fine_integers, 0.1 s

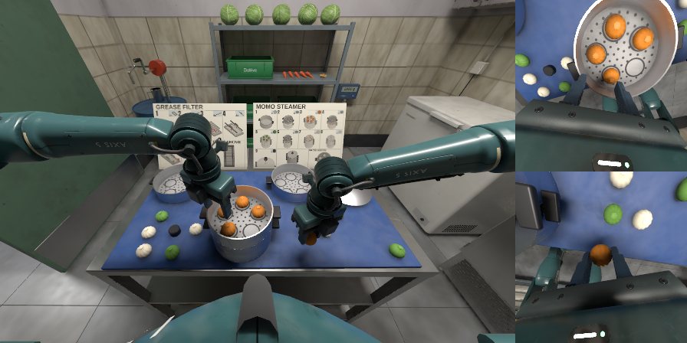R 353 -138 103, 0 1 -100, 38 -92 -1, 36. L 386 100 178, 6 -4 -100, -50 -86 0, 52. Base. Head 0 40. Camera 114 -1 525, 77 0 -64, 0 -100 0
35276,-13826,10278,-30716,-6065,-26,3589,38603,9991,17812,30106,-8117,1138,5175,0,0,0,-12,6977

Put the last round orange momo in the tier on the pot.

35614,-10551,14280,-30584,-6922,-3,3319,41310,14261,19044,30592,-5818,896,5175,3,-7,0,-16,6976
